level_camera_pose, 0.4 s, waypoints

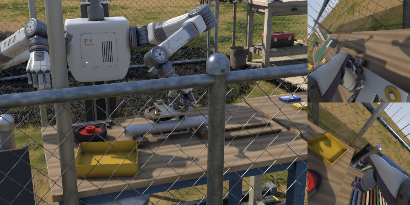R -377 429 1442, 0 100 0, 17 0 -99, 48, tips 15 15 124, 24 78 125, 6 79 125, -10 40 66, -21 39 60. L 95 549 1555, 0 100 0, -96 0 28, 11, tips 17 -28 107, 18 -64 108, 7 -45 63, -10 -43 56, -22 -41 51. Base. Camera 651, -1 31 95, 100 2 0
R406607611500600500517500401048t500500500i500500500m500500500r500500500l500500500 L524637639500600500404500528011t500500500i500500500m500500500r500500500l500500500 B500500500

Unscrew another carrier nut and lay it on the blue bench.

R406607611500600500517500401049l501500500 L524637638500600500470500595011t500499499i500499500m500502508r500502505l500502504
